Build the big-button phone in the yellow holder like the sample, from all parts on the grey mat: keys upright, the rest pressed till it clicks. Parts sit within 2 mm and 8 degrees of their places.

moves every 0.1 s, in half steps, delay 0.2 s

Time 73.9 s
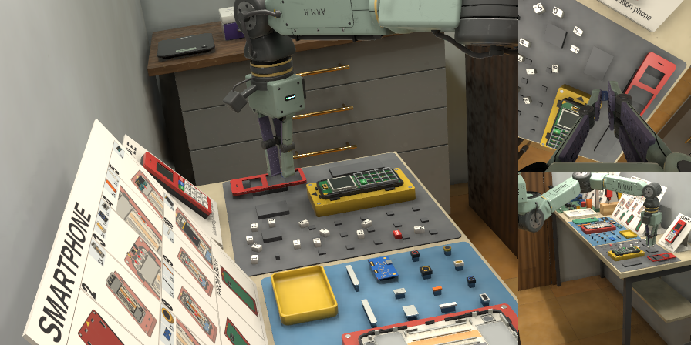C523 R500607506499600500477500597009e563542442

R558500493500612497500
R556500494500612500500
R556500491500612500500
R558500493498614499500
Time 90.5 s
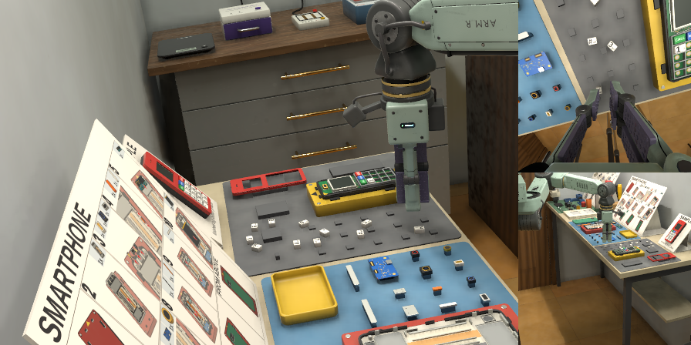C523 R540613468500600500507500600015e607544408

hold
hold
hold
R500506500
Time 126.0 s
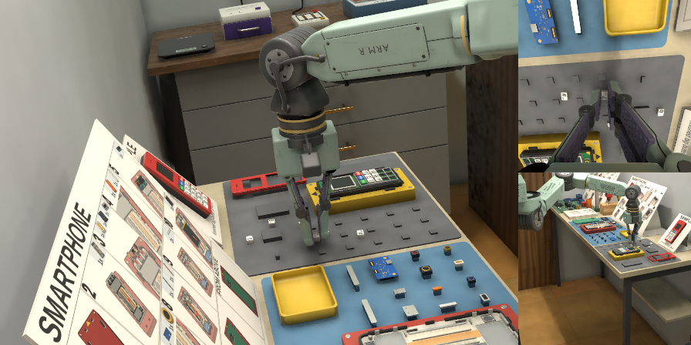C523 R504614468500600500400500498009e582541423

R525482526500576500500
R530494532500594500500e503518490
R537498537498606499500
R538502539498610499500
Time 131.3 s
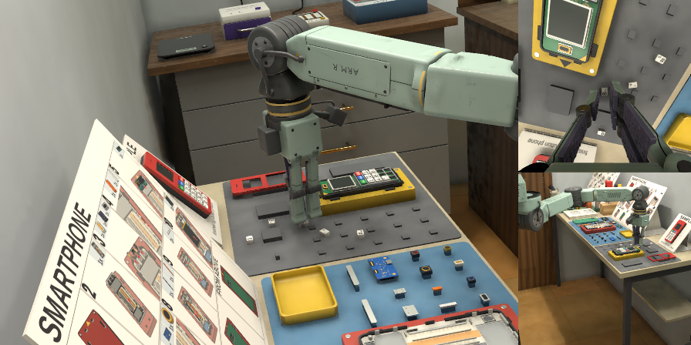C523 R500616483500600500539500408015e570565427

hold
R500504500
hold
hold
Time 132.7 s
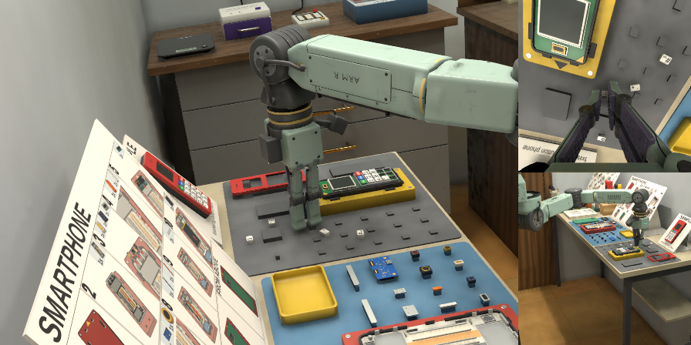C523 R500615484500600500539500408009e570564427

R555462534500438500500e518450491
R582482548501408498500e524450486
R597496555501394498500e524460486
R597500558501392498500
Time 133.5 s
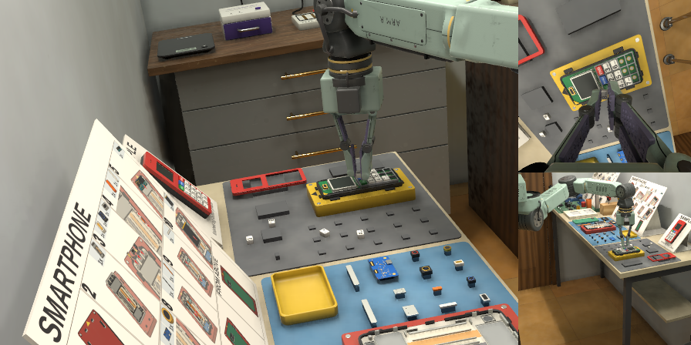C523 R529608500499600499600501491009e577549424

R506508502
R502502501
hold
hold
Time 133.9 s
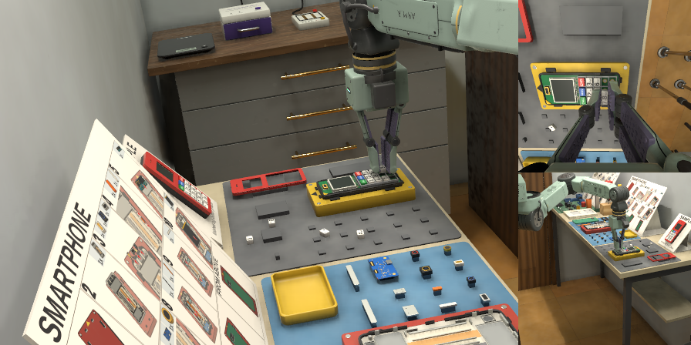C523 R534609503500600500599500511009e577548424

R500504500501498498500
R500508500
R498510499500498500500
R500508500
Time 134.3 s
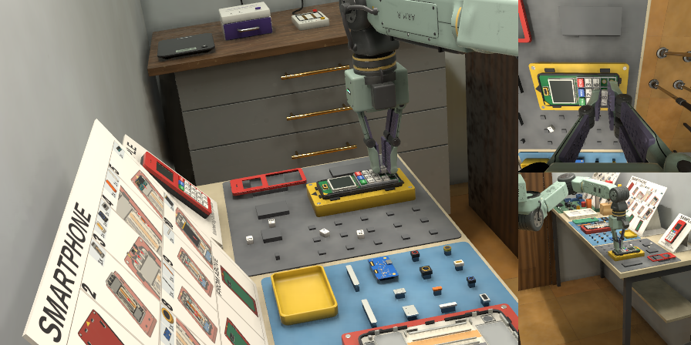C523 R534610503501600500599499512009e577549423

R500504500
hold
hold
R500500500500500500506
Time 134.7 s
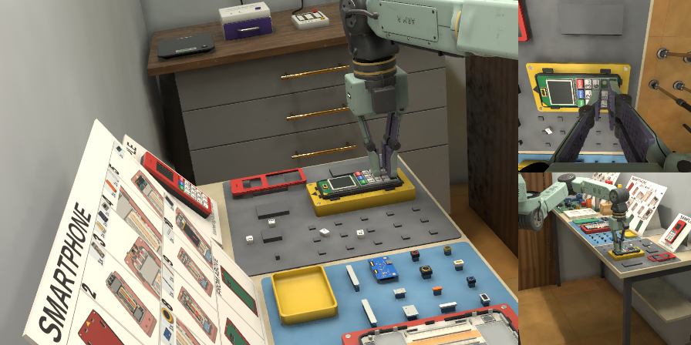C523 R534611503500600500599500512009e577549423

hold
hold
hold
hold
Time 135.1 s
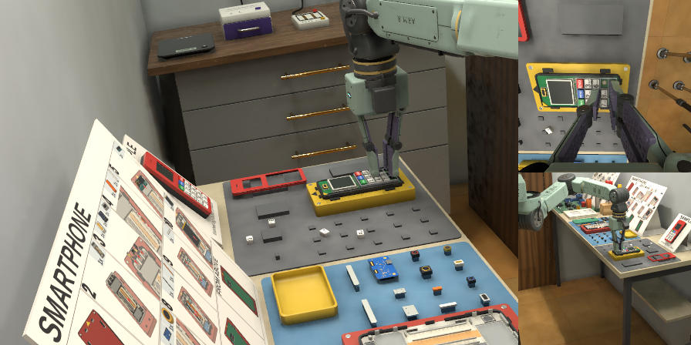C523 R534611503500600500599500512015e577549423

hold
R500494500
R497488500500496500500
R488486496500478500500
R478490492500456500500
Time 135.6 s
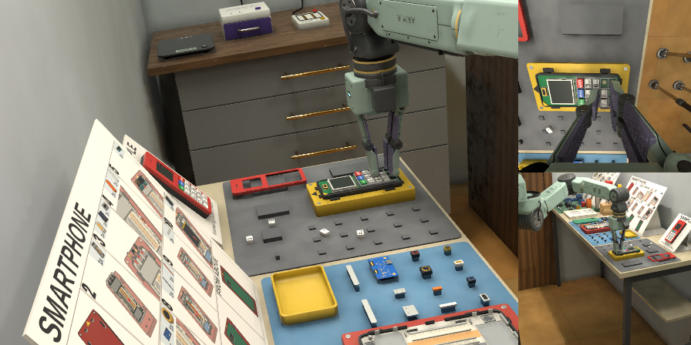C523 R534609503500600500599500513015e577548424

R463496488500430500500
R453500485500408500500
R447500480500396500500
R444500480500392500500
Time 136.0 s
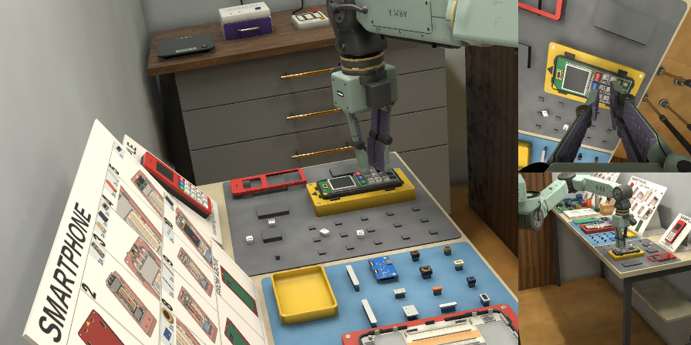C523 R527608501501600500582500557015e577545425

R445500481500392500500
R445498481499394502500
R445498481499394502500e486502514
R447500480499394502500e481520510
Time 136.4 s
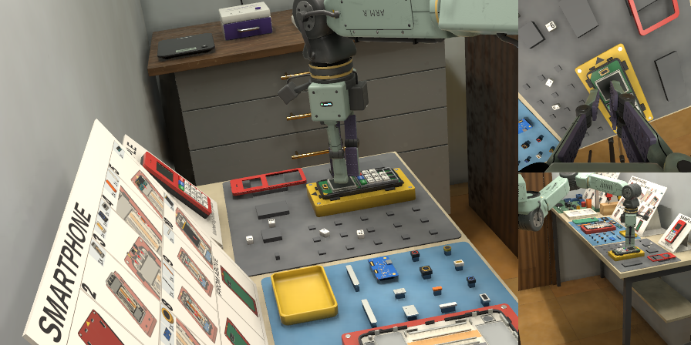C523 R515608497501600500517500599015e574540429

R445502481499392502500
R445500481499390502500
R445498481499392502500
R444500480500392503500
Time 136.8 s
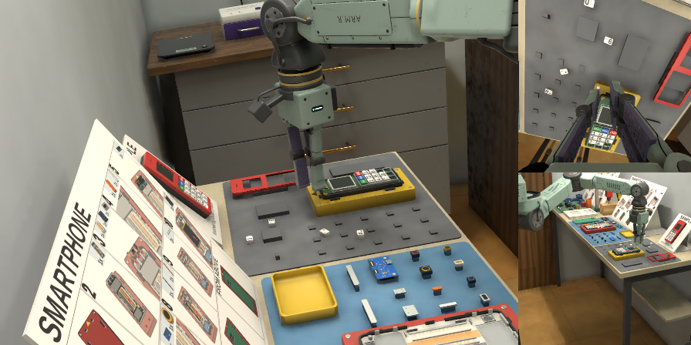C523 R503608493501600500443501582015e571542433

R445500481500396503500
R450502482500400500500
R460514488500420500500
R472528490499446502500
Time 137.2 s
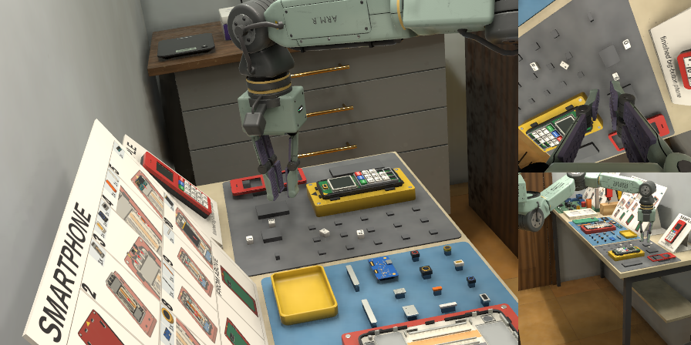C523 R491609489501600500401501512015e567540439

R487532494499472502500
R497530497
R500520500
hold
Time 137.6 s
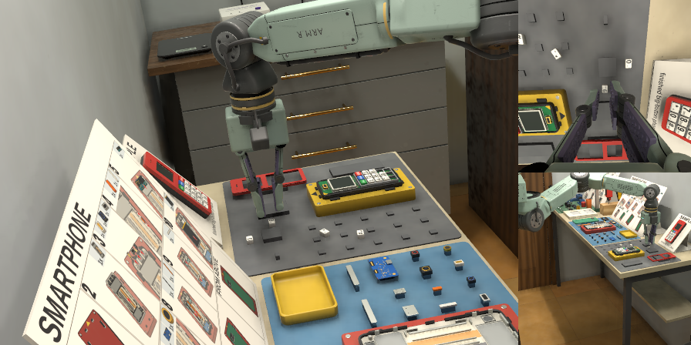C523 R488614488501600500400501493015e564542441

hold
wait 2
R500506500
R500512500
R499516502
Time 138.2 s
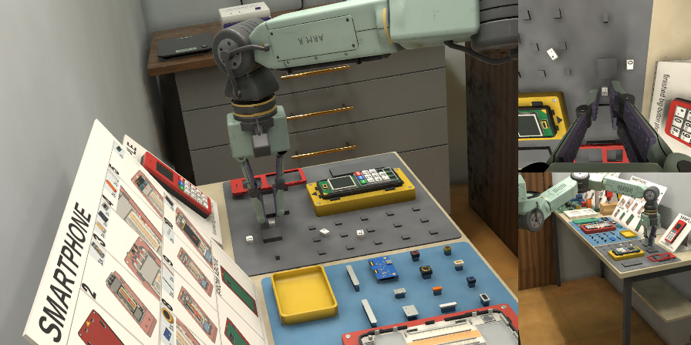C523 R488616488500600500400500494015e564543440

R499514502
R500508500
hold
hold
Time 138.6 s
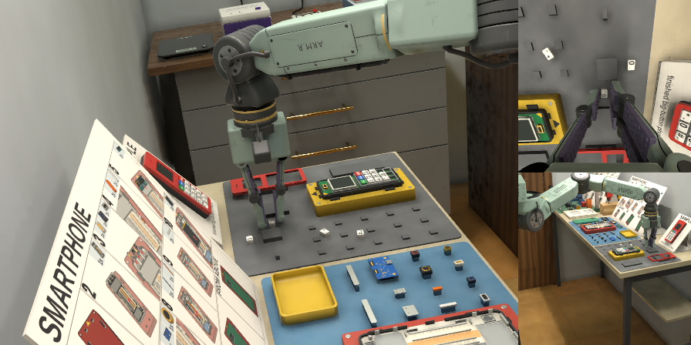C523 R488618488500600500400500494015e564544440

hold
R500500500500500500493
hold
hold
hold
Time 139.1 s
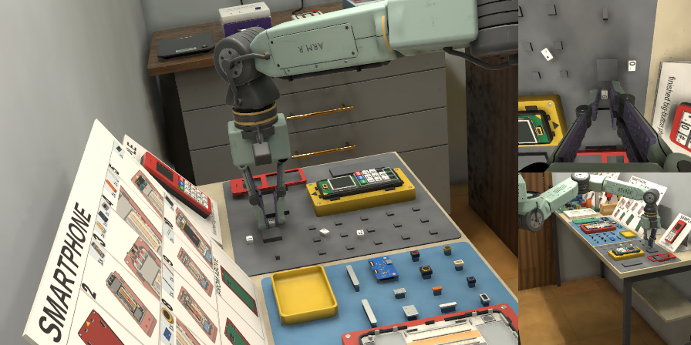C523 R488618488500600500400500494011e564544440

hold
hold
R500486500
R502468501
R503452503500508500500
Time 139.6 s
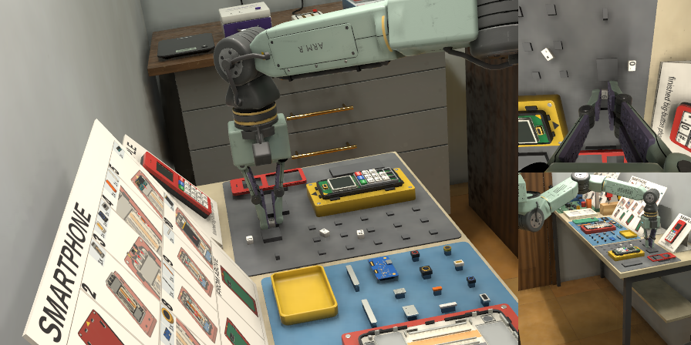C523 R488618488500600500400500494009e564543440

R509448505500520500500
R524462512500548500500
R540482517500578500500
R550494520500598500500
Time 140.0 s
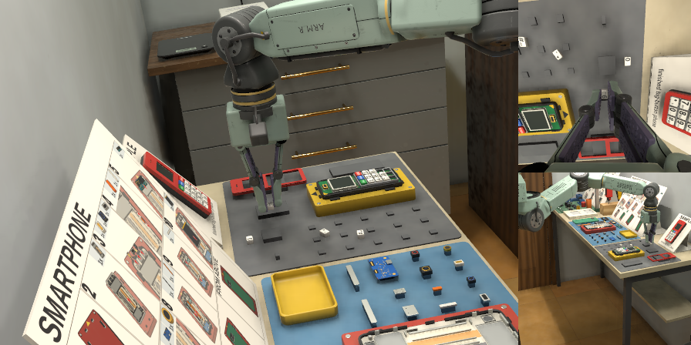C523 R491608489500600500401500511009e566539440

R554498523501608498500
R555500524500608497500
R555502524498610499500
R555502524500610500500e512520476
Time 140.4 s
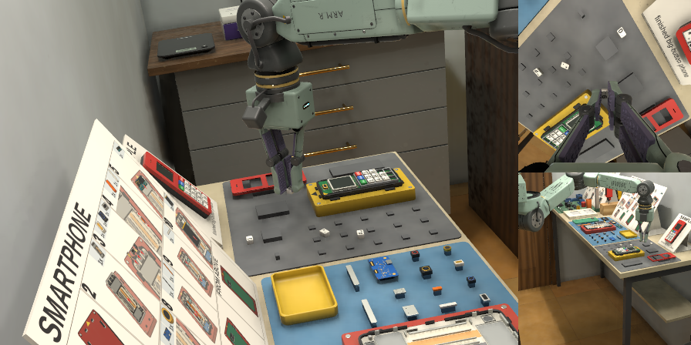C523 R502607494500600500435500576009e570540435

R555500524501612498500e512524476
R554500523501610498500
R556500523500610497500
R555500524500610500500
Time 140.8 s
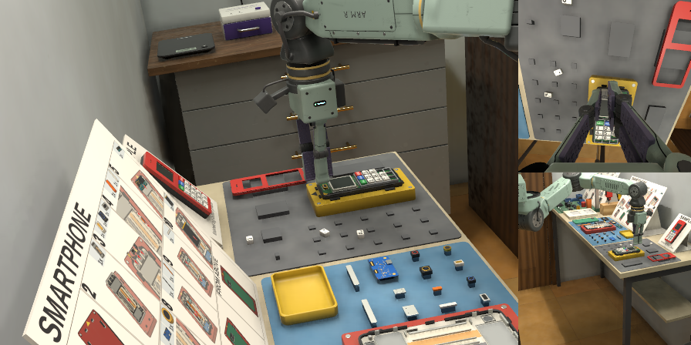C523 R513607498500600500510500600009e573544430

R557500525500610500500
R555502524500608497500
R554500523500608497500
R545502521500594500500
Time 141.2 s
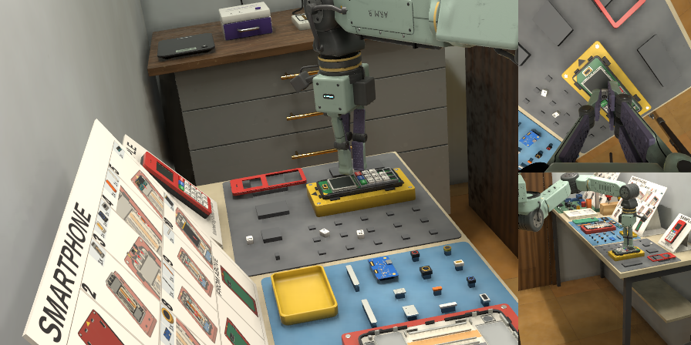C523 R525607503500600500579500562009e574548427

R536504516500574500500
R521508509501544498500
R509510505500518497500
hold
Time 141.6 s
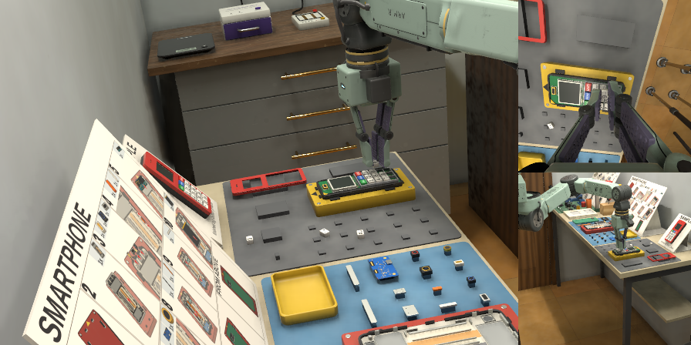C523 R533608507499600500599501515009e574551426

R500502500
hold
hold
R500504500
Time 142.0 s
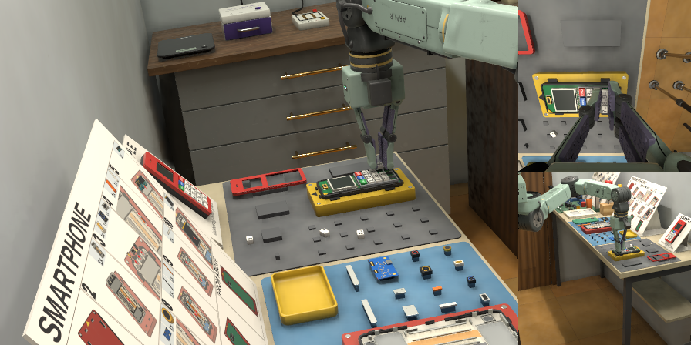C523 R533609507500600500599500510009e574551426

R501508498
R501510498
R500508500502500501500
hold
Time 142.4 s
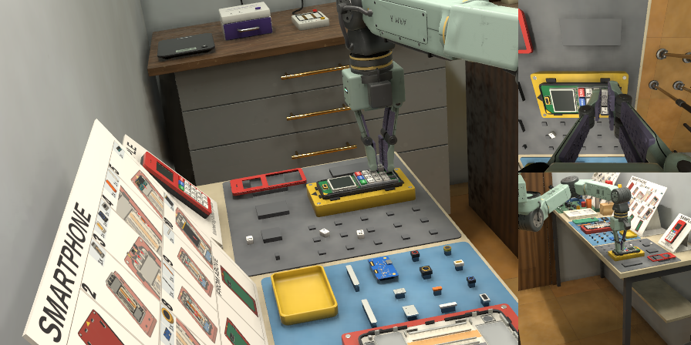C523 R533610507500600500599500511009e574552426

hold
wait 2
R500500500500500500506
hold
hold
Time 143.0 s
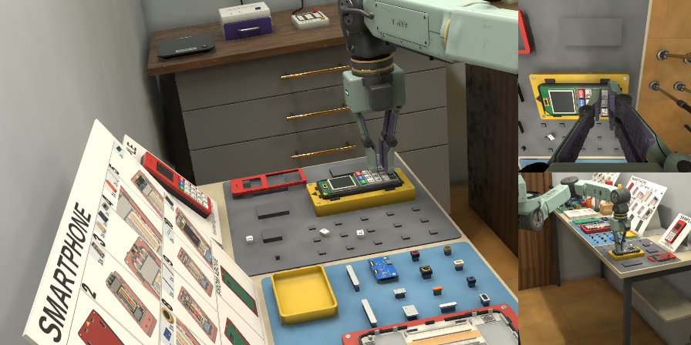C523 R533611507500600501599500511010e574552425

hold
hold
hold
R498494499500500500504
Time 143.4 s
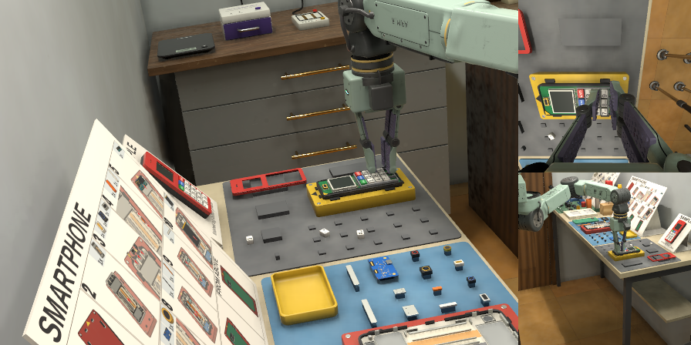C523 R533611507500600500599500511015e574552425

R495486493500506500500
R479486472500528500500
R459492446500552500500
R442498425500570500500
R433498417500582500500
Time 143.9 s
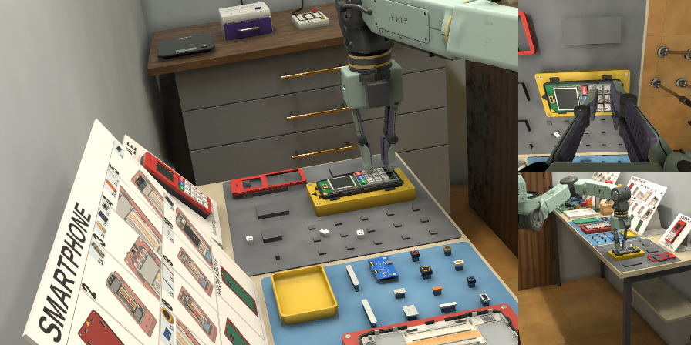C523 R529608501500600501600500491019e576554423

R429500409497590500500
R433502415499586502500
R439514422499576502500
R449526436499564502500
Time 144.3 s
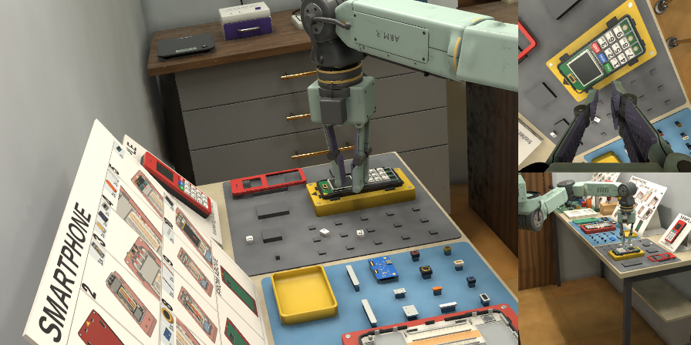C523 R514608483500600501577500436019e578559420

R469534462499540502500
R490532487
R500518500
hold
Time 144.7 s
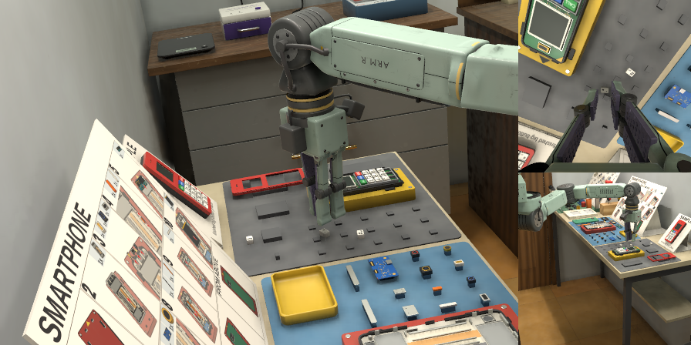C523 R507614474500600501554501416019e579563419

hold
hold
hold
R499508502
R499514502
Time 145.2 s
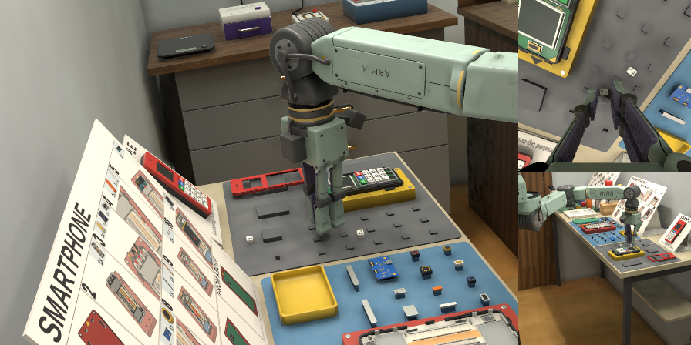C523 R507615474500600501554501416019e579563419

R499518502
R500514500
R500508500
hold
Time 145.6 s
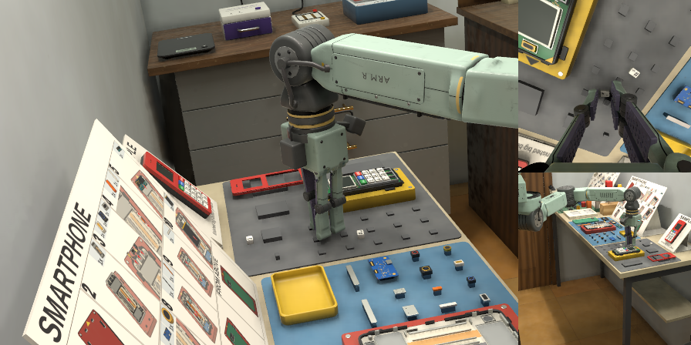C523 R507618475500600501554500416019e579565419

hold
R500500500498502499492
hold
R500500500500500500500
hold
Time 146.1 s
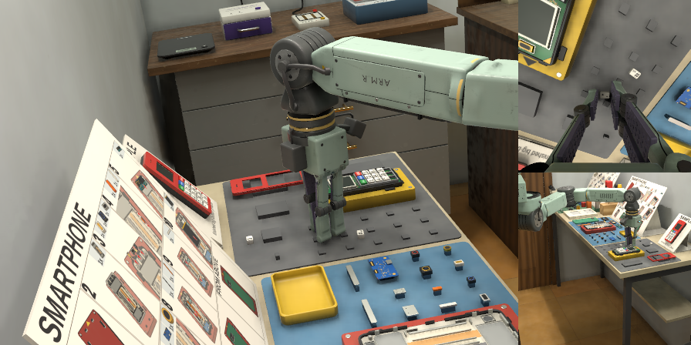C523 R507618475500600500553500415013e578565419

hold
hold
R500484500
R500468500500498500500
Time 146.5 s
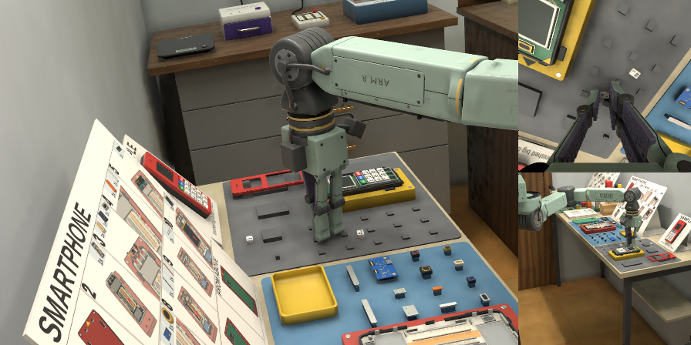C523 R507618475500600500553500415013e579565419

R503454503500492500500
R508450506500482500500e500478503
R517462517500452500500e502482501
R530482527500424500500
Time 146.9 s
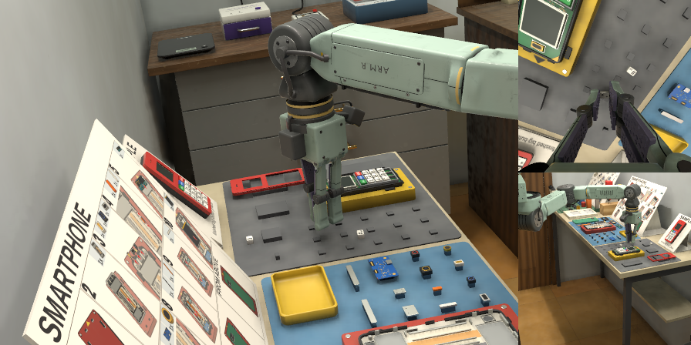C523 R508611475500600500557500418013e579560420

R536496532500404500500
R541498536501394498500
R542500534501392498500
R543500535500388500500
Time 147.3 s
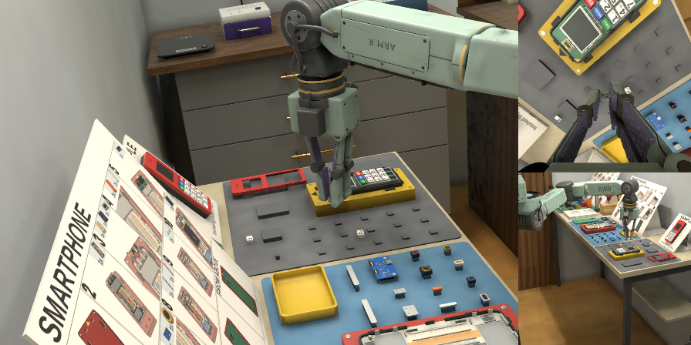C523 R514607480500600500592500461013e580557419

R542500534500388500500
R541500536501390498500
R541500536501390498500
R542500537500388500500
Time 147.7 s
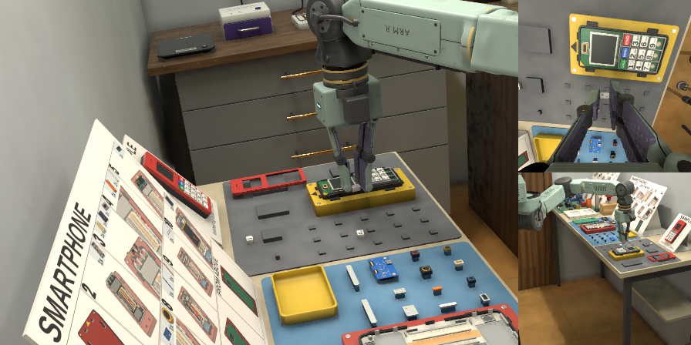C523 R524607489500600500588500548013e582551419

R542500537500388500500
R541500536500390500500e502472507
R534502531503404500500e504472508
R527504524503426500500e505476507
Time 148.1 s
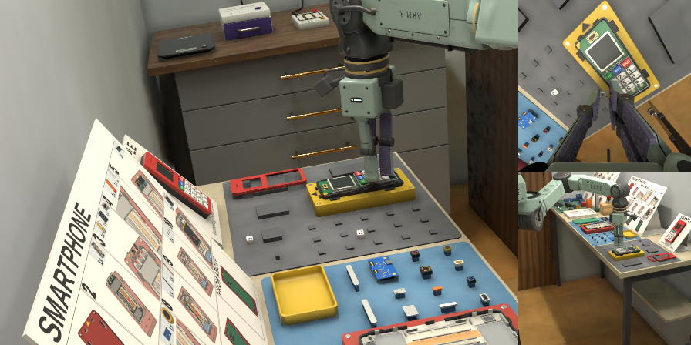C523 R532607495500600499535501594013e582544421

R517506514500456500500e502486504
R508508506500482500500
hold
hold
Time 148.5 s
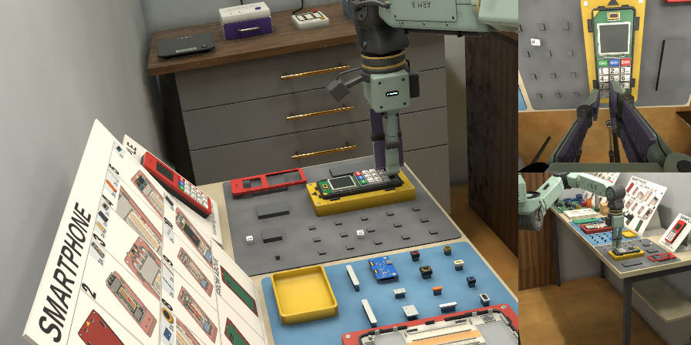C523 R537608500500600500490500600013e583541422

hold
R498504499
R500508497
R501510498
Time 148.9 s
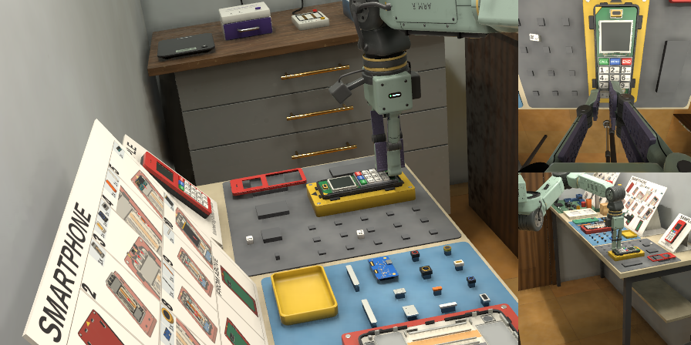C523 R537609500500600500490500599013e583541422

R500508500
hold
hold
hold
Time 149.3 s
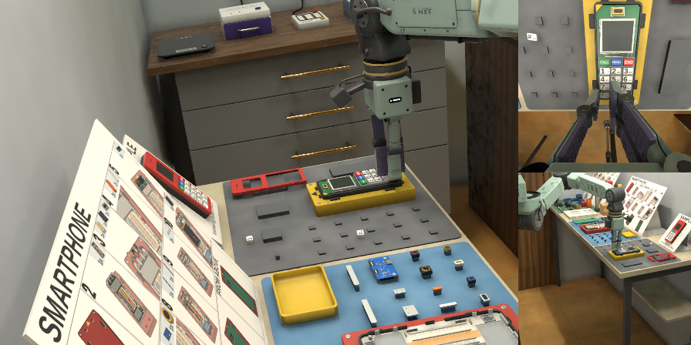C523 R537611499500600500490500599013e583542422

R500500500500498500506
hold
hold
hold
hold
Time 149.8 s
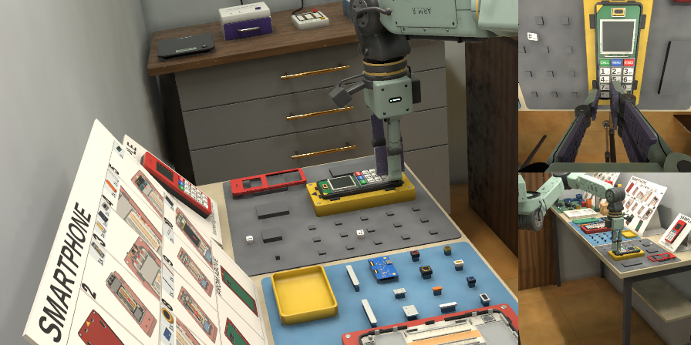C523 R537610499500600500489500599019e583541422

hold
R500494500
R497488500
R482488493
R464490484
R437496472
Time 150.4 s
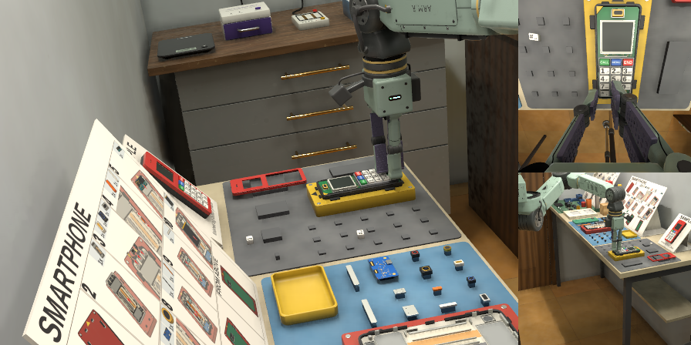C523 R537609499500600500489500599019e583541422

R417498466
R407500463500502500500
R405500462
R403500460
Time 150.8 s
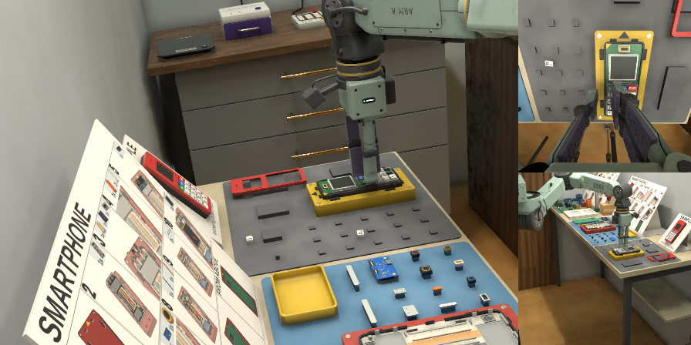C523 R522608494500600500489500599019e579543424

R402500459
R403500460
R403500460
R407500463
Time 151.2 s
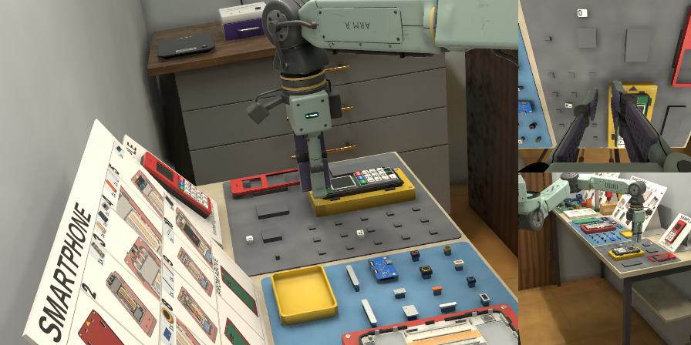C523 R502608485501600500490500599019e571547430

R408504464
R427516472
R453528482
R475532490
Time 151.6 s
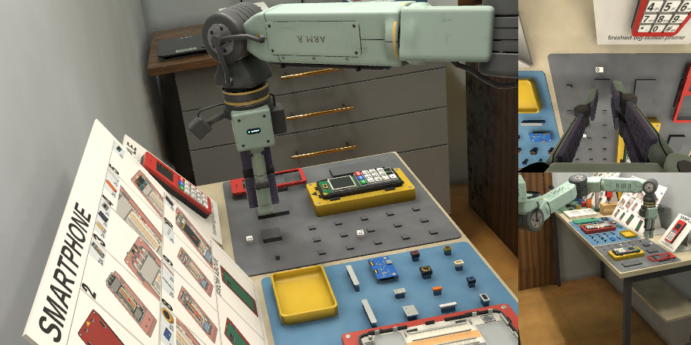C523 R483609478501600501490500599019e563551439

R490530497
R497518500
hold
hold
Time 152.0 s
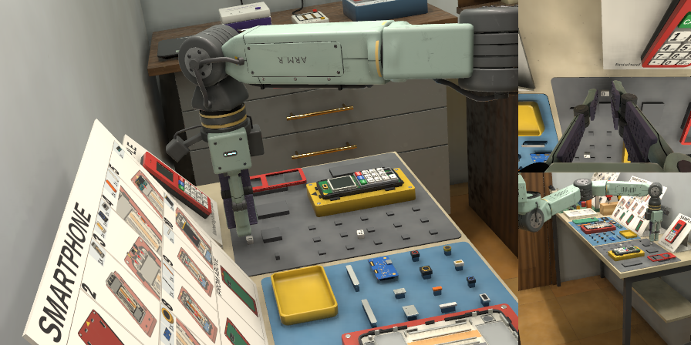C523 R478615476501600500490500599019e561554440

hold
R500506500
R499514502
R500518503
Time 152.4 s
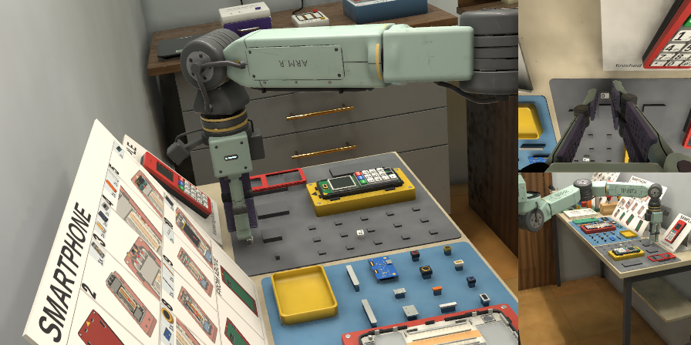C523 R478615476500600500490500599019e561554440

R502514501
R501508498
hold
R500500500
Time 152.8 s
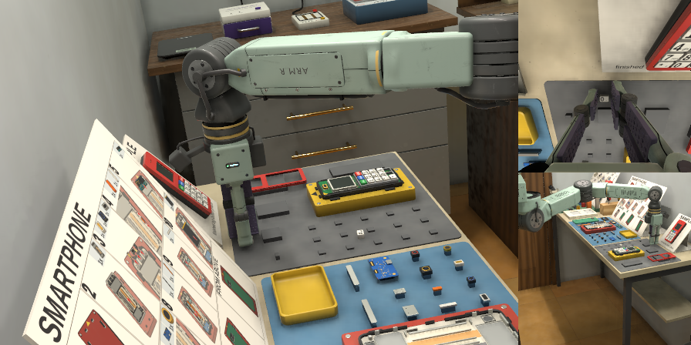C523 R478618476500600500490500599019e561555440

hold
hold
hold
R500500500500500500492
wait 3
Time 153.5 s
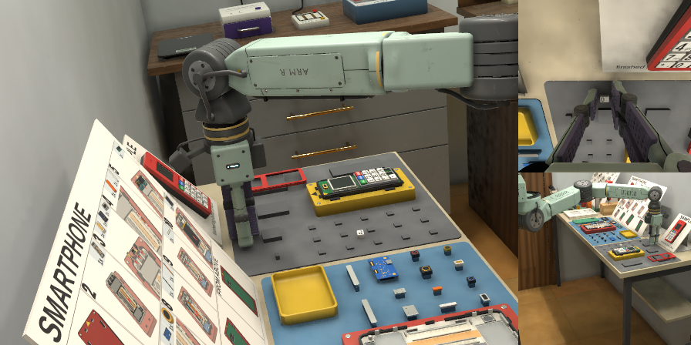C523 R478618476500600500490500599016e561555440

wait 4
R500486500
R500468500
R505452504
R515450510
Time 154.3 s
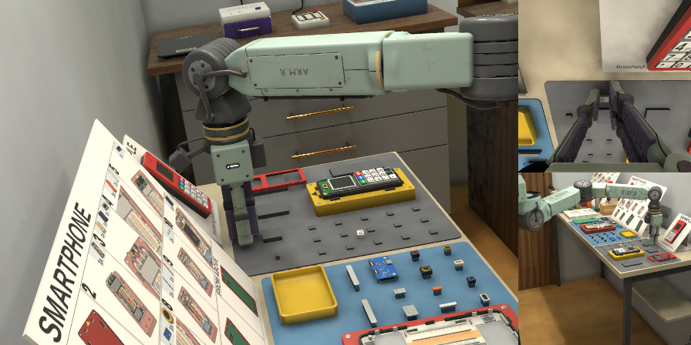C523 R478615476500600500490500599013e561554440

R540464520
R566480530
R585494541
R593498544
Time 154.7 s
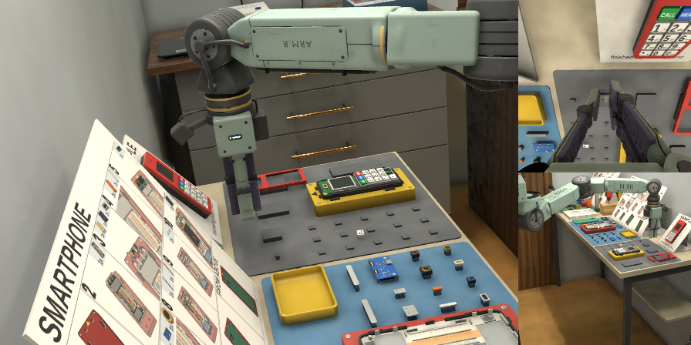C523 R484608479500600500490500599013e565548436

R596500547
R596500547
R599500549e529492474
R596500547
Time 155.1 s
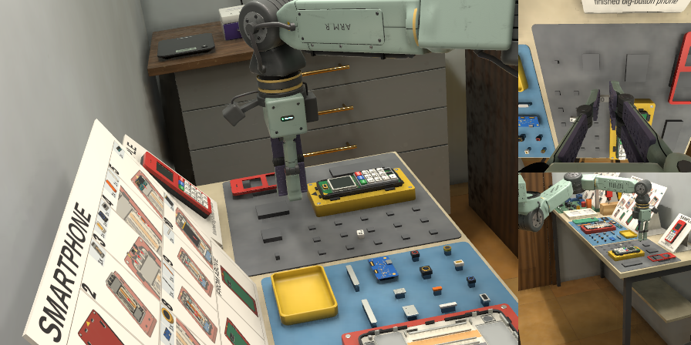C523 R503607488499600500490500599013e573544429

R596500550
R595502548
R582502541
R563504530
